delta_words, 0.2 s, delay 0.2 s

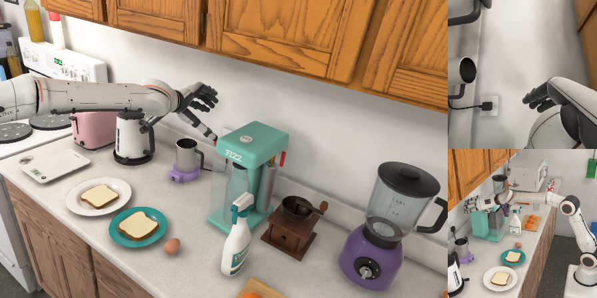R -7 446 966, 73 62 28, -17 -23 96, 136, tips 21 -16 175, 30 149 177, 6 149 178, -18 150 173, -40 147 146. Camera 779, 5 50 87, 100 -9 0

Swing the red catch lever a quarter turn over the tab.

R right 5 down 1 near 7 tipaway 0t500499500i500500500m500500500r500500500l500500500
